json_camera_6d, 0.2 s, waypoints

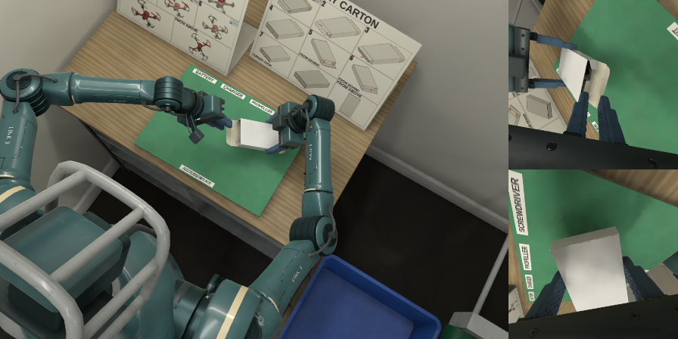R 43 -89 1248, -52 25 81, 1 96 -29, 73. L -78 -117 1177, 53 24 81, -85 17 51, 14. Base. Camera 1242, 1 -30 -95
{"right": {"position": [0.043, -0.089, 1.248], "rotation": [0.852, 0.145, 0.503, 0.008, 0.957, -0.291], "gripper": 0.073}, "left": {"position": [-0.078, -0.117, 1.177], "rotation": [0.014, 0.955, -0.295, -0.845, 0.169, 0.507], "gripper": 0.014}, "base": [0.000, 0.000, 0.000]}

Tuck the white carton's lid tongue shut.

{"right": {"position": [0.043, -0.089, 1.248], "rotation": [0.851, 0.146, 0.504, 0.008, 0.957, -0.291], "gripper": 0.071}, "left": {"position": [-0.078, -0.117, 1.177], "rotation": [0.014, 0.955, -0.295, -0.845, 0.169, 0.507], "gripper": 0.014}, "base": [0.000, 0.000, 0.000]}
